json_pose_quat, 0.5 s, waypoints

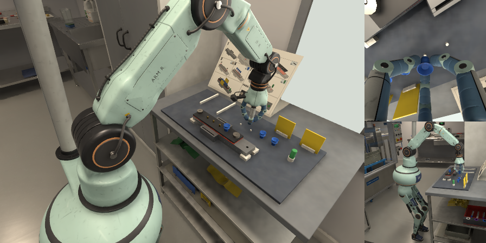R 541 -40 78, 1 0 -100, 87 50 1, 18, tips 0 -17 146, 15 8 146, -16 9 146. Base. Camera -92 -391 597, 48 62 -62, 78 -62 -2
{"arm": {"position": [0.541, -0.040, 0.078], "rotation": [0.003, 0.500, 0.866, 0.002], "gripper": 0.018, "thumb": [0.000, -0.017, 0.146], "index": [0.015, 0.008, 0.146], "middle": [-0.016, 0.009, 0.146]}, "base": [0.000, 0.000, 0.000]}

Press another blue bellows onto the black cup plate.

{"arm": {"position": [0.458, 0.013, 0.113], "rotation": [0.001, 0.500, 0.866, 0.001], "gripper": 0.004, "thumb": [0.000, 0.002, 0.135], "index": [-0.011, -0.006, 0.128], "middle": [0.010, -0.006, 0.129]}}
